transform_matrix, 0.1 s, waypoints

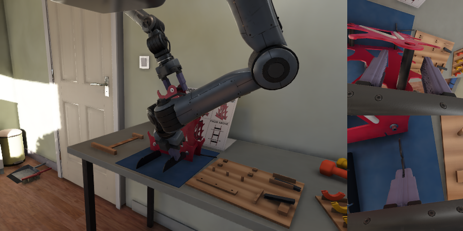R 237 -78 62, 50 1 -87, 1 -100 0, 2. L 383 14 284, 20 -40 -90, 2 -91 41, 58. Base. Camera -415 -477 400, 82 52 -24, 54 -84 4
right matrix: 0.867 0.011 0.498 0.237 0.009 -1.000 0.006 -0.078 0.498 0.000 -0.867 0.062; gripper: 0.002
left matrix: 0.980 0.022 0.199 0.383 0.101 -0.912 -0.397 0.014 0.173 0.409 -0.896 0.284; gripper: 0.058
base: 0.000 0.000 0.000

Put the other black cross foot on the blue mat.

right matrix: 0.866 0.010 0.499 0.237 0.006 -1.000 0.009 -0.074 0.499 -0.004 -0.866 0.041; gripper: 0.000
left matrix: 0.980 0.026 0.198 0.383 0.104 -0.914 -0.392 0.014 0.171 0.405 -0.898 0.283
